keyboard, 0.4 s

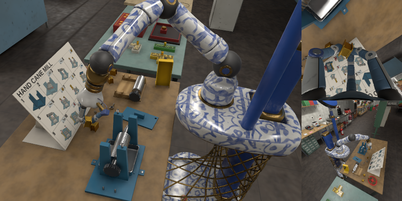R -199 633 615, -31 95 -7, -93 -31 -21, 15, tips 0 -35 145, 7 0 144, -5 0 144. Base. Camera 807, 5 65 76, 100 -8 0

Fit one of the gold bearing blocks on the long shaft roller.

> d35 r54 s43 i10 q28 j1 x2
